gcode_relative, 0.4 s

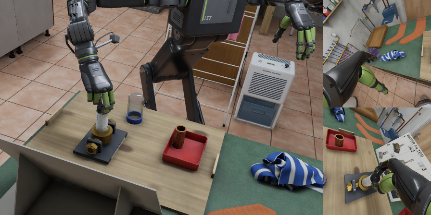R 395 -580 167, 1 3 -100, 99 16 2, 25, tips 15 29 123, 24 68 125, 6 69 125, -10 40 59, -21 40 53. L 505 -11 364, 0 0 -100, -100 0 0, 96, tips 15 12 123, 21 -106 124, 4 -106 125, -13 -107 122, -28 -104 102. Base. Camera 1204 -847 777, -71 41 -57, 43 90 12

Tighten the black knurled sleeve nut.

T1 G91 G1 X0.0 Y1.4 Z-0.1 A0.5 B0.9 C-33.9 S10.1
T1 M100 (ring) -0.9 1.6 -1.4
T1 M100 (little) -0.3 0.8 -1.2
T2 G91 G1 X0.3 Y-0.1 Z-0.2
